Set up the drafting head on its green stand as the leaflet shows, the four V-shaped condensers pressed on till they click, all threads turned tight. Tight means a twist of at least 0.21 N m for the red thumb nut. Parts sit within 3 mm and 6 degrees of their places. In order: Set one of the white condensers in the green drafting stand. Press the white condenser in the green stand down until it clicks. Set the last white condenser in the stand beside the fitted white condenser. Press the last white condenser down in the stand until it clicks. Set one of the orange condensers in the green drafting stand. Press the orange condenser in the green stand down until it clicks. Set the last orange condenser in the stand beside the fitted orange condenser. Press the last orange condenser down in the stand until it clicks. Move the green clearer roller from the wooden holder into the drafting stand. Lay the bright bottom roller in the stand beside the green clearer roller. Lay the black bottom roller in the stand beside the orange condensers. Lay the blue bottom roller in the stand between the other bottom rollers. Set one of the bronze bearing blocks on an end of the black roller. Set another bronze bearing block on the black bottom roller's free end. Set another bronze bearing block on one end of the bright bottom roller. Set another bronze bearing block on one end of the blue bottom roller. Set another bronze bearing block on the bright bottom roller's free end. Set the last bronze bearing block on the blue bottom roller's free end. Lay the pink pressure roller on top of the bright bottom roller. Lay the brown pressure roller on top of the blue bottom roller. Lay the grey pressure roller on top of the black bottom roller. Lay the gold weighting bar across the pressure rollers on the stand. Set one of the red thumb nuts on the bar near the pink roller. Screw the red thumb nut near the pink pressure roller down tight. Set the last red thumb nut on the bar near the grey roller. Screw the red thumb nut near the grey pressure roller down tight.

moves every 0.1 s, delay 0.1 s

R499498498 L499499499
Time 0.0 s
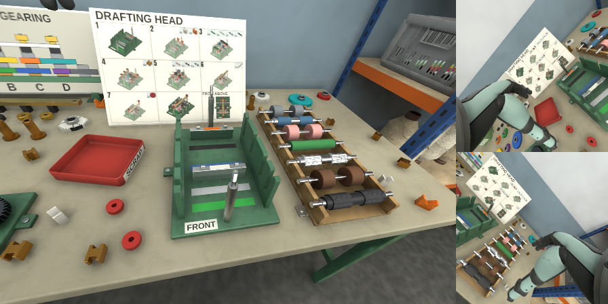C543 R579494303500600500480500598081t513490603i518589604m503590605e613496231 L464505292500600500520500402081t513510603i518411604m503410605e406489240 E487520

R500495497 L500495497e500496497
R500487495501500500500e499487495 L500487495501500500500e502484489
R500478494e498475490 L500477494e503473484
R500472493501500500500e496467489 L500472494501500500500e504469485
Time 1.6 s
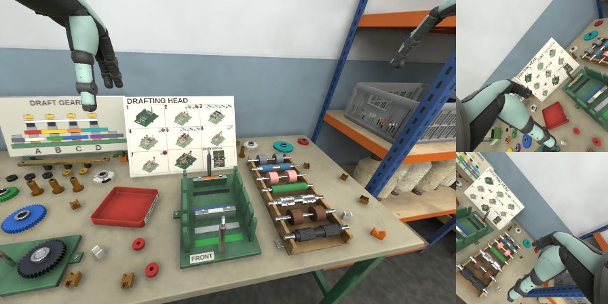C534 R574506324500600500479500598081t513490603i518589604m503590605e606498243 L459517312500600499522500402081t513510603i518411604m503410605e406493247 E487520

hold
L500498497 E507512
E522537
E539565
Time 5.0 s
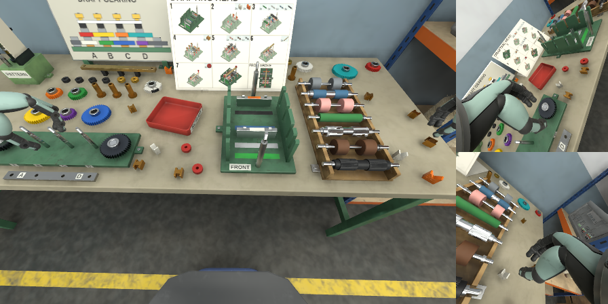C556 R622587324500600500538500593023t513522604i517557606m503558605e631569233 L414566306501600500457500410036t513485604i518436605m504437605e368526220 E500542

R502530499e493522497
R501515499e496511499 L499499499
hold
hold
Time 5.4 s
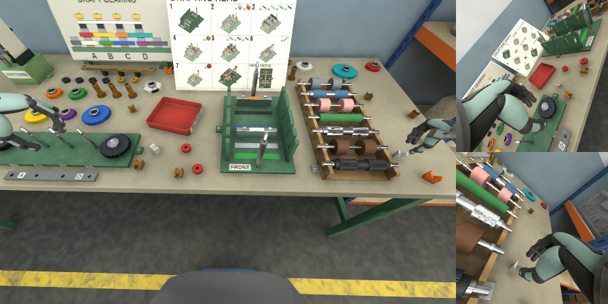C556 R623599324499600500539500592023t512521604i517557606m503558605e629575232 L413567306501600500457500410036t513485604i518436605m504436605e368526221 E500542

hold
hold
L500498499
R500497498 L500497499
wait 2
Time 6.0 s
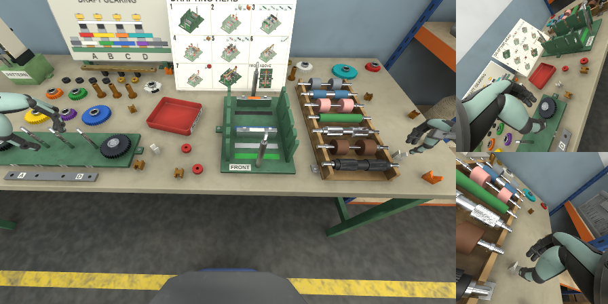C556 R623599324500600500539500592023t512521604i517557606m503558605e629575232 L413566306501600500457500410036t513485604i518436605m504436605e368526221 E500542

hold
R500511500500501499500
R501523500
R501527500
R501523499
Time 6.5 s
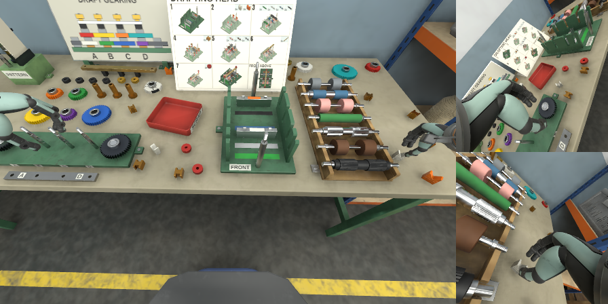C556 R623605325500600500540500592023t512521604i517557606m503558605e628579231 L413566306501600500457500410036t513485604i518436605m504436605e368526221 E500542

R500513499 L500498498
R499503499
hold
hold
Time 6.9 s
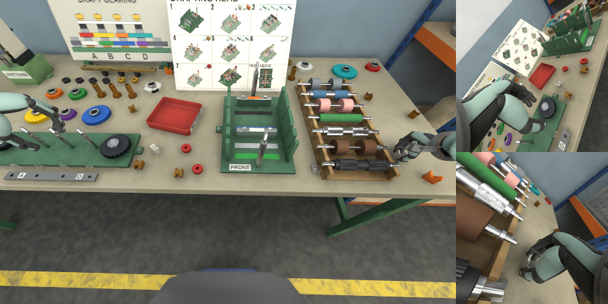C556 R623611325500600500540500592023t512521604i517557606m503558605e627581231 L413566306501600500457500410036t513485604i518436605m504436605e368526221 E500542

Rt500503500i500496500m500497500
Rt500505500i500494500m500495500
Rt500505500i500494500m500495500
Rt500505500i500494500m500495500
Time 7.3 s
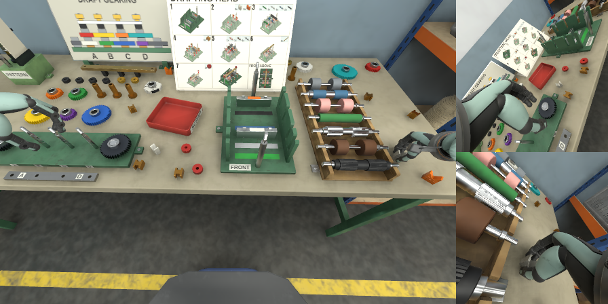C556 R623611325500600500540500592015t513525604i517552606m503554605e627581231 L413566306501600500457500410036t513485604i518436605m504436605e368526221 E500542

Rt500504500i500494500m500495500
Rt500499500i500498500m500495500
Rt500501500i500497499m500499500
Rt501507498i500495498m500499499
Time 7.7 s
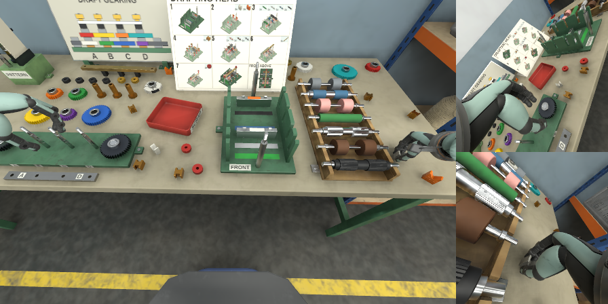C556 R623611325500600500540500592012t512525605i517549606m503550606e627581231 L413566306501600500457500410036t513485604i518436605m504436605e368526221 E500542

Rt501512497i500493498m500499499
Rt501514496i500492497m500497498
R500496499t501512496
R500484499t501512496i499491497m500496498
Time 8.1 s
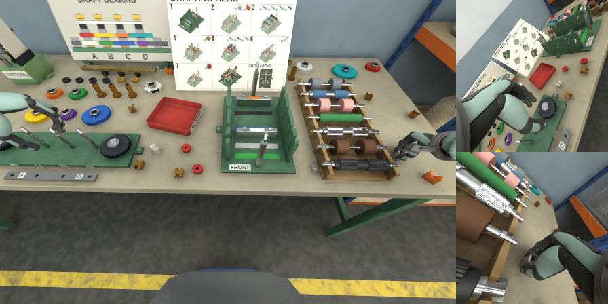C556 R623610325500600500540500592010t512527605i518548606m503550605e627581231 L413566306501600500457500410036t513485604i518436605m504436605e368526221 E500542

R500469499
R500453499e509475509
R498444499e510468511
R488444501499498500500e509463514
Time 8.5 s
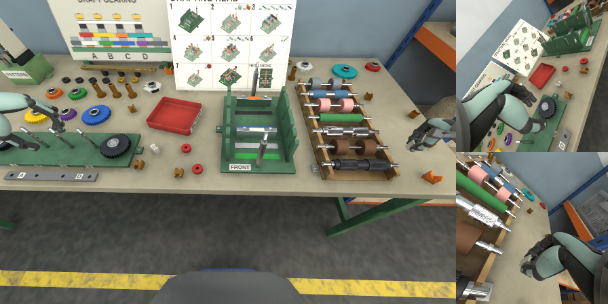C556 R623592324500600500540499592010t512527604i517549606m503550605e631570234 L413566306501600500457500410036t513485604i518436605m504436605e368526220 E500542

R475452504499497500500e506464517
R458471507500495500500e501474522
R445489509500494500500e497485527
R441497510500493501500e493494532
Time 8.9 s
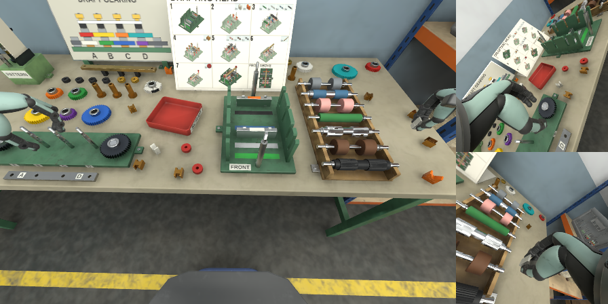C556 R606579328501600499533500594010t512527604i517549606m503550605e632558243 L413566306501600500457500410036t513485604i518436605m504436605e368526221 E500542

R439499511500493501500e489501537
R439499510500493501500e484506542
R438499510501492501500e479510544
R438499511501492501500e474511546
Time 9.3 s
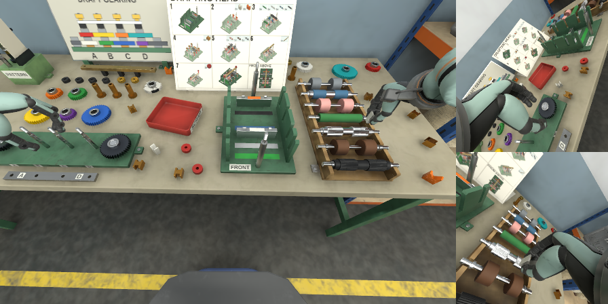C556 R580579332501600500523500597010t512527604i517549606m503550605e625559261 L413566306501600500457500410036t513485604i518436605m504436605e368526220 E500542

R439499510500492501500e470510546
R438499510500492501500e466509544
R439498510500493501500e462506542
R439498510501493501500e459505538
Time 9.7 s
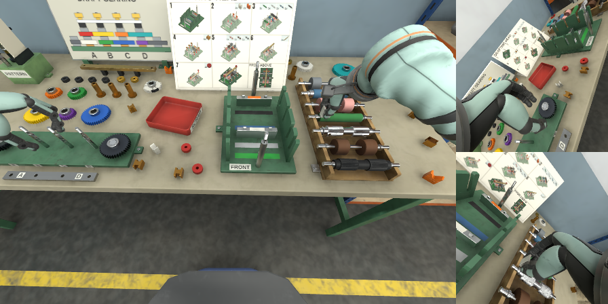C556 R553579337501600499512501599010t512527604i517549606m503550605e611562280 L414566306501600500457500410036t513485604i518436605m504436605e368526220 E500542

R442502509501493501500e458508533
R451515507500494501500
R463529506500495501500
R481532503
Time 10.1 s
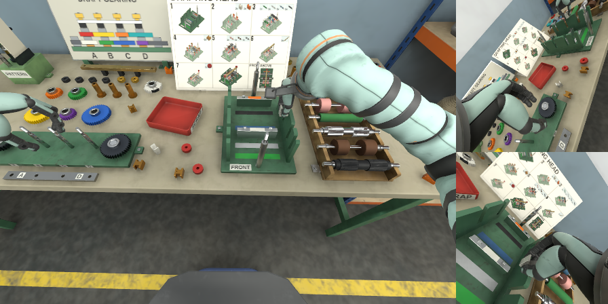C556 R531586341501600499503501600010t512527604i517549606m503550605e595567290 L414566306501600500457500410036t513485604i518436605m504436605e368526220 E500542

R495529499
R501517498
hold
hold
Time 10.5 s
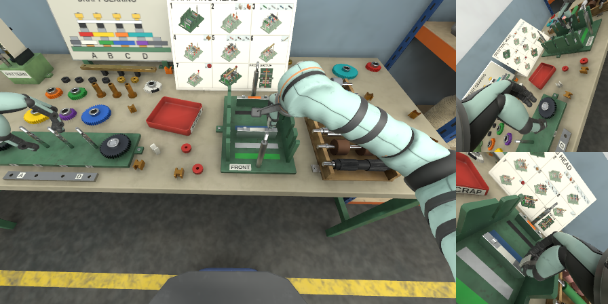C556 R529594341500600500503500600010t512527604i517549606m503550605e594573289 L414566306501600500457501410036t513485604i518436605m504436605e368526220 E500542

hold
hold
hold
R502499499
hold
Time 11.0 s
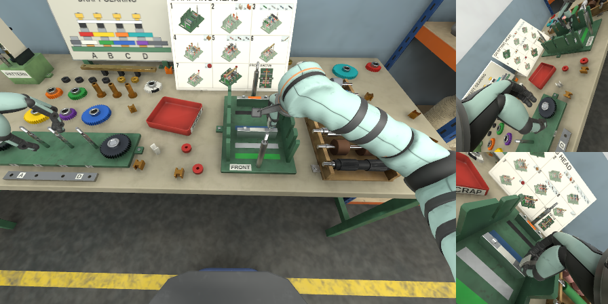C556 R530594341500600500503500600010t512527604i517549606m503550605e594573289 L414566306501600500457500410036t513485604i518436605m504436605e368526220 E500542

hold
hold
R501503500502503502500
R502507501503506504500
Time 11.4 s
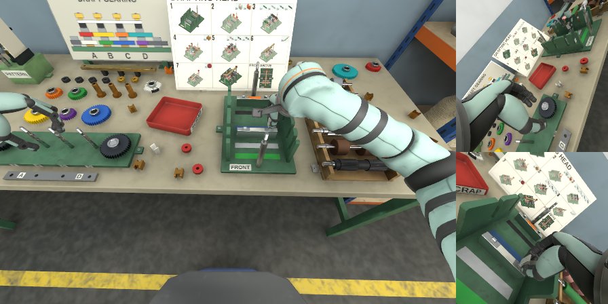C556 R530595342499600501504499600010t512527604i517549606m503550605e594574288 L414566306501600500457500410036t513485604i518436605m504436605e368526220 E500542

R502507500502505504500
R501505499
R500505499
R500505499
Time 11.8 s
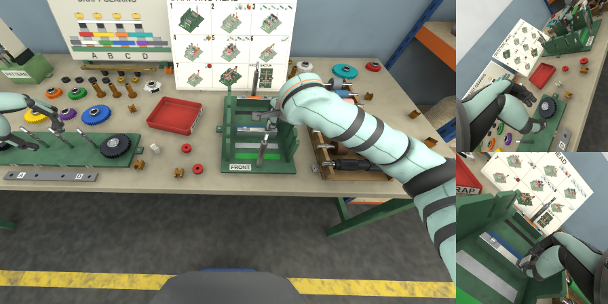C556 R530598342496600503509498600010t512527604i517549606m503550605e595576287 L414566306501600500457500410036t513485604i518436605m504436605e368526220 E500542

R501502499
Rt502512497
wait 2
Rt501506498i500495498m500498499
Rt500500499i500500501m500500501
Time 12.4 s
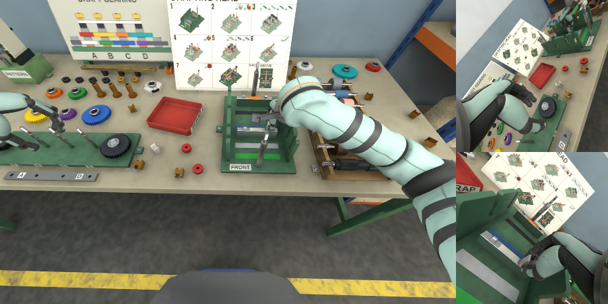C556 R530599342496600503509498600010t512527605i518549606m503550605e595577287 L414566306501600500457500410036t513485604i518436605m504436605e368526220 E500542

Rt500499500i500501500m500501500
Rt500499500i500502500m500502500
Rt500498500i500502499m500503499
Rt500498500i500503500m500503500
Rt500495500i500507499m500504500
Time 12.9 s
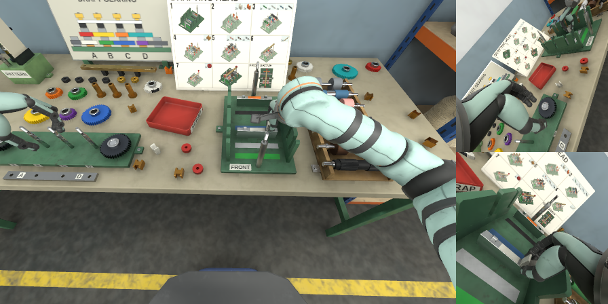C556 R530599342496600502509498600015t512525604i518551606m503553605e595577286 L414566306501600500457500410036t513485604i518436605m504436605e368526220 E500542

Rt500497500
Rt500499500i500504499
Ri500501500m500501500
R501492499
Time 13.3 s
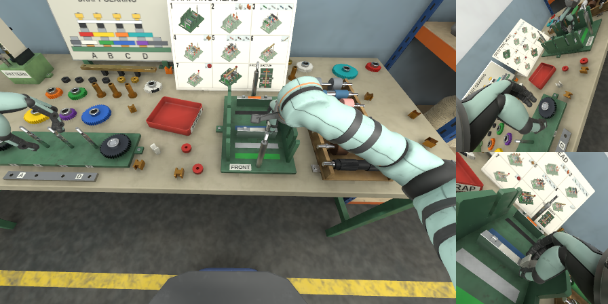C556 R530599342496600503509498600022t512522604i518557605m503556605e595577286 L414566306501600500457500410036t513485604i518436605m504436605e368526220 E500542

R501479500t501500500
R501480504499498498500
R501494510498494496500
R501504510498494497500
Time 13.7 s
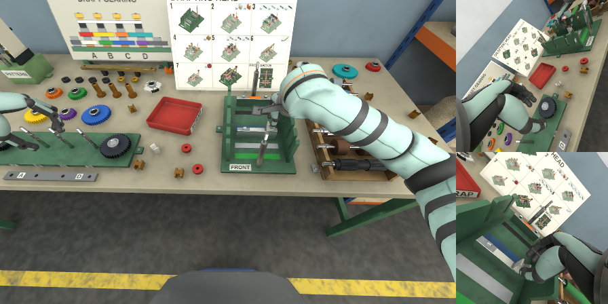C556 R530594344498600501506499600022t513522604i518557605m503556605e594573289 L414566306501600500457501410036t513485604i518436605m504436605e368526220 E500542

R501506505
R501506501
R502509499t500501500
R502511500
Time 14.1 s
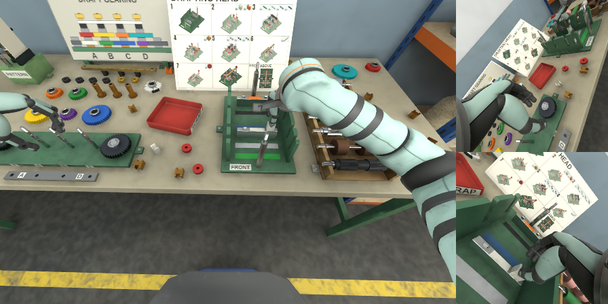C556 R530595347500600500502500600023t512521604i518557605m503556605e593574290 L414566306501600500457501410036t513485604i518436605m504436605e368526221 E500542

R502512501
R502513501500500499500
Rt501501501
hold
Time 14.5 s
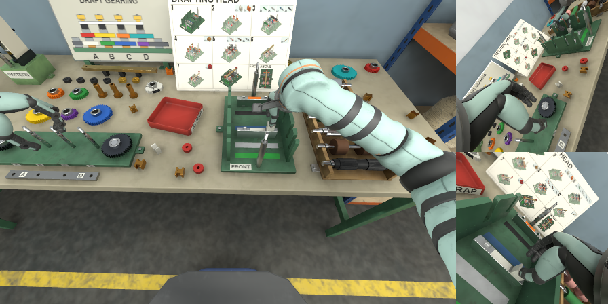C556 R530596347500600499502501600023t512521604i518557605m503556605e593574291 L414566307501600500457501410036t513485604i518436605m504436605e368526222 E500542

Rt501502501
hold
R502509500 Lt500495500i500505500m500505500
R502504500t502502501
R503494500 L506495504500501501500t500495500i500505500m500505500
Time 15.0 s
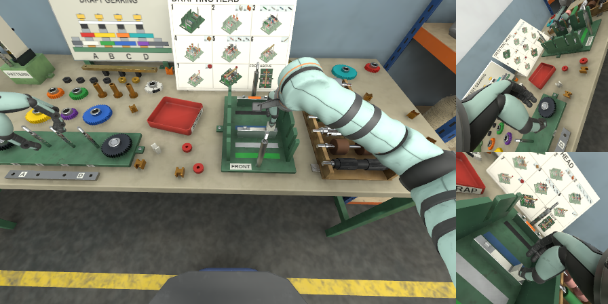C556 R530595347501600499502501600023t512521605i518557605m503556605e593573290 L414566306501600500457501410029t513482604i518440605m504440605e368526222 E500542

R504482498 L513489509500503501500t501489498i500507498m500503499
R506466494502499500500t500501500 L524488516500506500500t500499500i500502500m500501500
R510452490501498500500t499499499e508476503 L537493524500510500500t501492498i500506499m500504499
R517449485500496500500 L545503530500512500500t499504501i500498501m500500501
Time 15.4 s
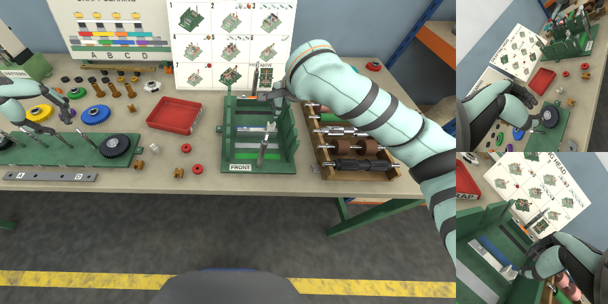C556 R533582344501600500501500600021t513523605i518557605m503556605e595566291 L424563313500600499449499414019t513476604i518445605m504443605e369521234 E500542

R526455480500494500500 L545514531500512500500
R535466475500492501500 L539528527501510500500
R543480470500490501500 L529543519501507500500m500499500
R547490466500490500500e541504459 L520552513501505500500t500501500
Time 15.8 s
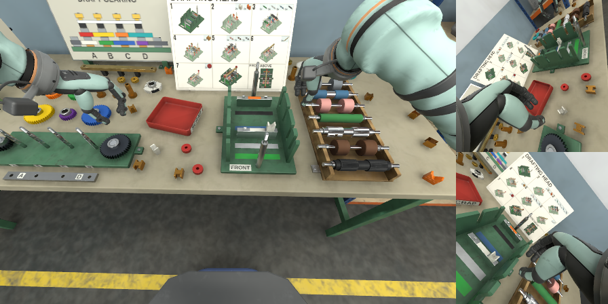C556 R547568334500600501489499599022t513522604i518557605m503556605e610557281 L440575325500600499437499423024t512479604i518443605m504442606e374520255 E500542

R547496464500490500500e538509453 L515555509501504500500
R547499465499489499500e536510448 L511549507501503500500
R548500466499489499500e529512446 L508538505501502500500e509512522
R547500466499489500500e522517447 L505524502
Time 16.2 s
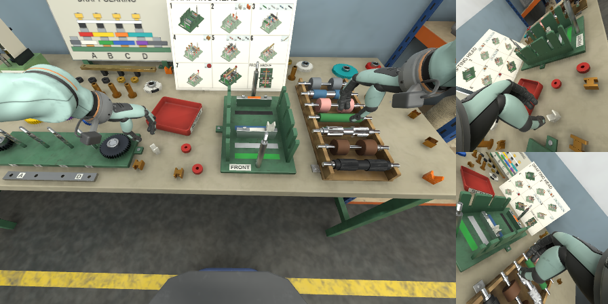C556 R567567319500600502473498596022t513522604i518557605m503556605e625562259 L445596329499600499433499426024t512479604i518443605m504442605e378525267 E500542

R547500466499489500500e514521451 L502509500500501500500
R541501470499491499500e507521461 L500501499
R531500477500493499500
R519500485499496499500
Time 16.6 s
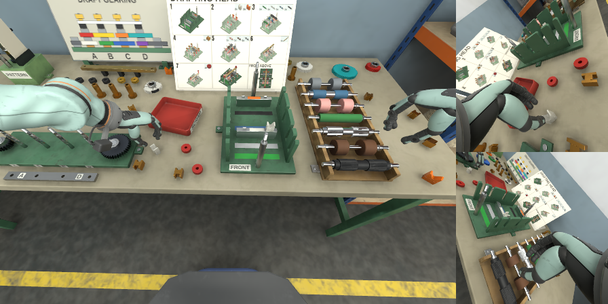C556 R584567307499600502459497591022t513522604i518557605m503556605e629571241 L446599330499600499432499427024t512479604i518443605m504442605e379526269 E500542

hold
R502499498
hold
R500499499500500500500
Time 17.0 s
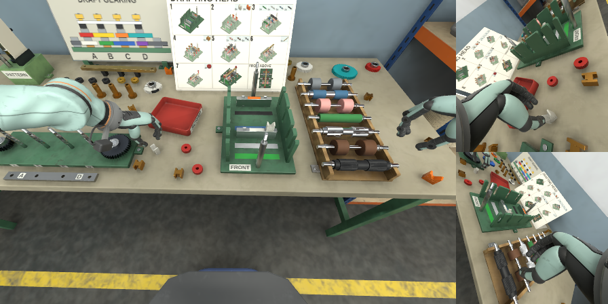C556 R587567306500600501458499591022t513522604i518557605m503556605e630571239 L446599330499600499432499427024t512479604i518443605m504442605e379526268 E500542

L499505498
L498518498501500499500
L498525498501501499500
L499525498
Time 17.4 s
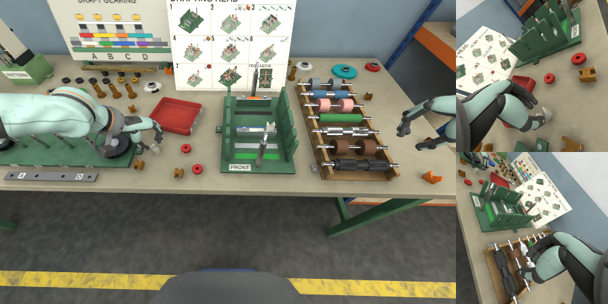C556 R587568306500600501458499591022t513522604i518557605m503556605e629571239 L445606329500600500432500427024t512479604i518443605m504442605e379530270 E500542

L499518499
L500507499
hold
hold
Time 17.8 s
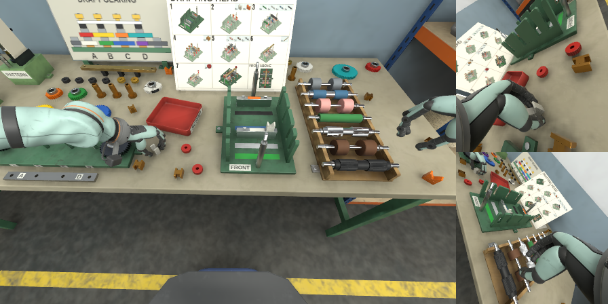C556 R587567306500600501458499591022t513522604i518557605m503556605e629571239 L445611329500600500431500427024t512479604i518443605m504442605e379532271 E500542

Lt500495500i500505500m500505500
hold
Lt500495500i500506500m500505500
Lt500496500i500506500m500506500
Lt500496500i500506500m500505500
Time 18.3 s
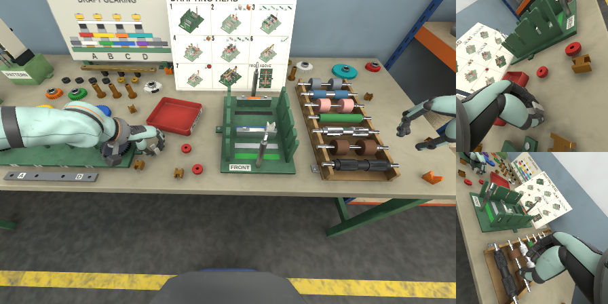C556 R587568306500600501458499591022t513522604i518557605m503556605e630571239 L445611329500600500431500427014t513474604i518448606m504447605e379532271 E500542

Lt501500500i500506500m500506500
Lt500497499i500503499m500501499
Lt501492498i500504498m500501499
Lt501487496i499505497m500501498
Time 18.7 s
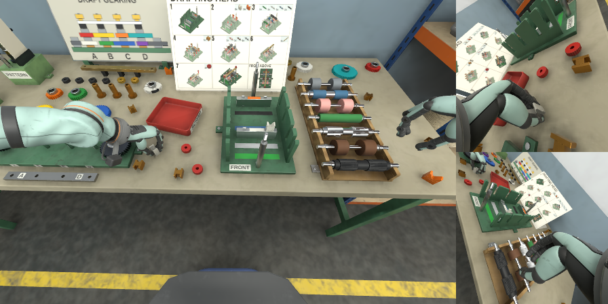C556 R587568306500600501458499591022t513522604i518557605m503556605e629571239 L445611329500600500431500427011t513475605i518452606m504451606e379532271 E500542

Li499506497m500503498
L500492499t501488496i499508497m500504498
L500478499t501489497
L500462499
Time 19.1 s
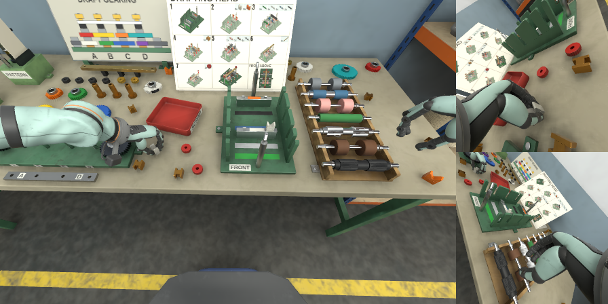C556 R587568306500600501458499591022t513522604i518557605m503556605e630571239 L445609329500600500431500427010t513473604i517451605m503450605e379530270 E500542

L500449499
L508445500500497500500
L521449503500493500500e511477505
L536462506500489500500
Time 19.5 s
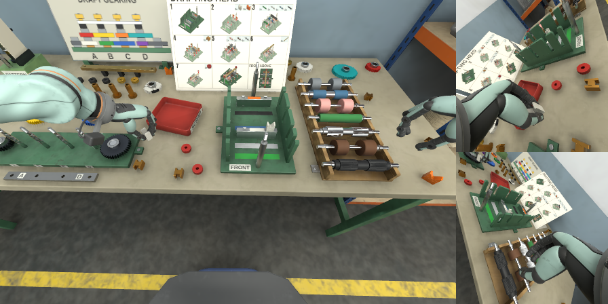C556 R587567306500600501458499591022t513522604i518557605m503556605e630571239 L448587330500600501434501425010t513473604i517451605m503450605e380521267 E500542

L549479509500485500500
L556491510500482500500
L558496510500481499500
L558498510501481499500
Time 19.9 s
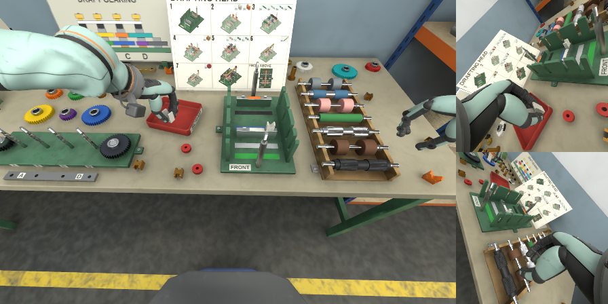C556 R587567306500600501458499591022t513522604i518557605m503556605e629571239 L469579334500600500453500411010t513473604i517451605m503450605e397514283 E500542

L558499510501481500500
L559500510501481500500e571491528
L558501510501482499500e571494520
L552510509501483499500e568503515
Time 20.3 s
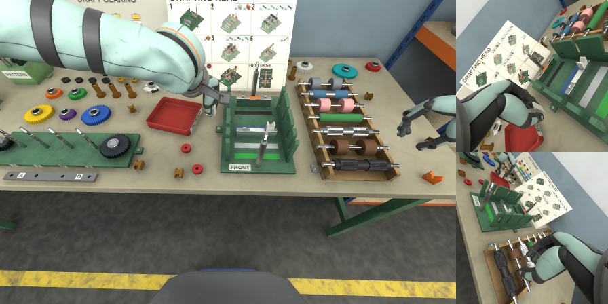C556 R586567305500600501458499591022t513522604i518557605m503556605e629571239 L495579339499600500481500402010t513473604i517451605m503450605e427510295 E500542

L542524508501486499500
L527531505501491499500t500489497
L511531501500496499500
L501522500
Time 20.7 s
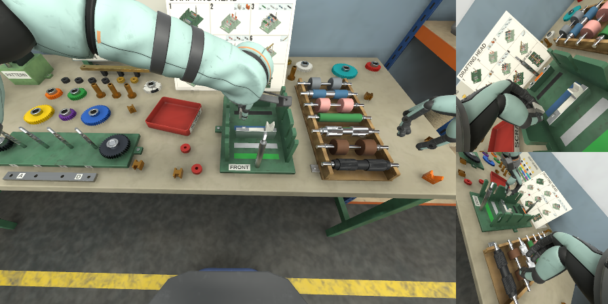C556 R586567305500600501458499591022t513522604i518557605m503556605e629571239 L511590342500600500498500400010t512473604i517451605m503450605e444517299 E500542

L498510499
hold
hold
hold
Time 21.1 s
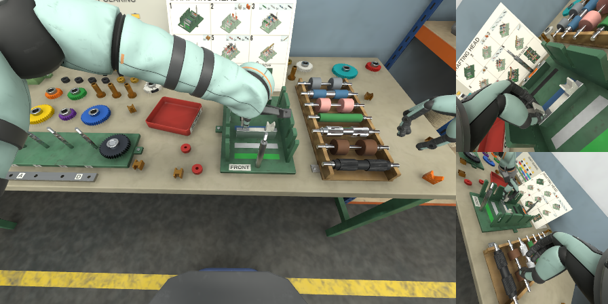C556 R586567305500600501458499591022t513522604i518557605m503556605e629571239 L511594342500600500499500400010t512473604i517451605m503450605e445518300 E500542

L499503500499499499500
L498507500498498498500
L498507500499498499500
L499505500
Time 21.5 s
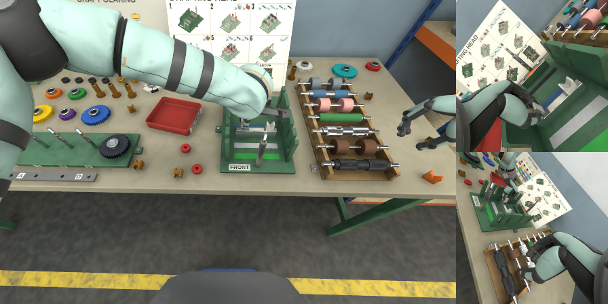C556 R586567305500600501458499591022t513522604i518557605m503556605e629571239 L511597342502600499500499400010t512473604i517451605m503450605e445520300 E500542

L499504499
L499504498
hold
L499500499
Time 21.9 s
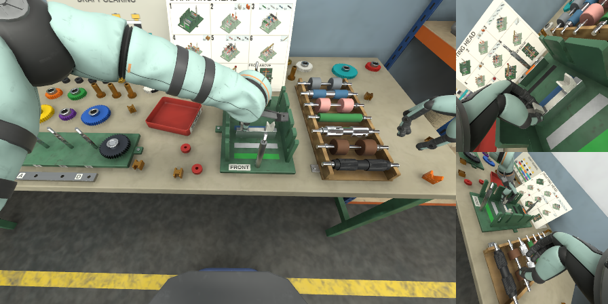C556 R586567305500600501458499591022t513522604i518557605m503556605e629571239 L511599342502600499501499400010t512473604i517451605m503450605e445522301 E500542

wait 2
Lt501491497i500505498m500502499
Lt500497500i500502500m500501500
Lt500501500i500499500m500499500
Lt500501500i500499500m500499500
Lt500502500i500498500m500498500
Lt500502500i500498500m500497500
Lt500505500i500494500m500495500
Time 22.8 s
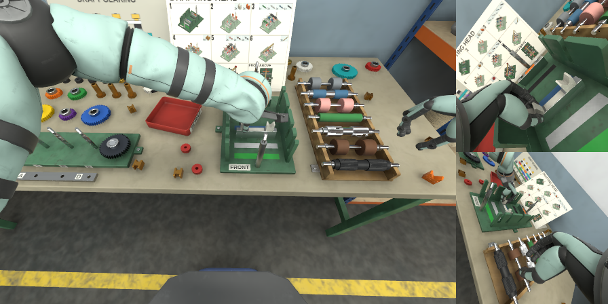C556 R586567305500600501458499591022t513522604i518557605m503556605e629571239 L511599342502600499501499400014t512475605i517449606m503448605e445522301 E500542

Lt501503500
Lm500497500
Lt501500500
L499496499
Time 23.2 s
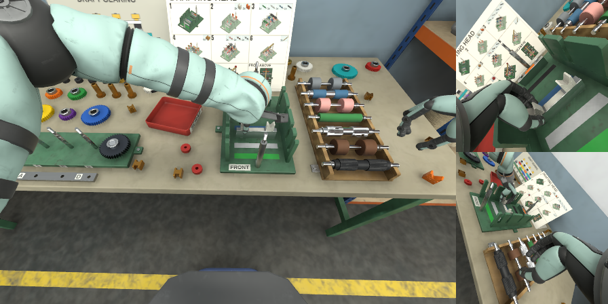C556 R586567305500600501458499591022t513522604i518557605m503556605e629571239 L511599342502600499501499400022t512478605i517444605m503444605e445522301 E500542

L499485500
L499477501500501500500
L498485506501502500500
L497499511501503501500
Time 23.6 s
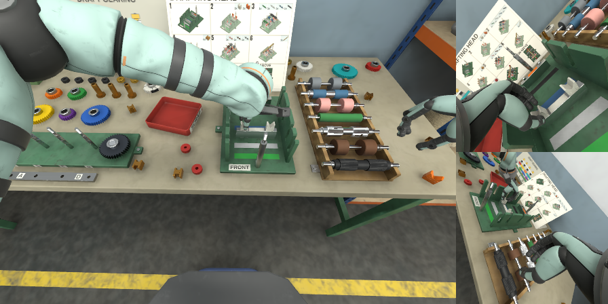C556 R586567305500600501458499591022t513522604i518557605m503556605e629571239 L511593343502600499500499400022t513478605i517444605m503444605e444519300 E500542

L498506509501502501500
L499507503
L499508499
L498510499t500497500
